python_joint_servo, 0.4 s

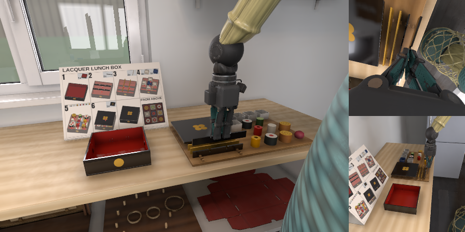R joints 160 -8 29 123 -5 -36 116, 534 44 98, 0 0 -100, -99 -14 0, 3. Torso joints 527. Base. Camera 29 233 356, 93 -10 -36, -11 -99 -3
arm.servo_j([2.794, -0.144, 0.514, 2.141, -0.083, -0.631, 2.024])
arm.gripper.move(0.003)
torso.move(0.527)
base.move(0.000, 0.000, 0.000)

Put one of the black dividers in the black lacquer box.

arm.servo_j([2.726, -0.176, 0.640, 1.999, -0.174, -0.717, 2.132])
arm.gripper.move(0.000)
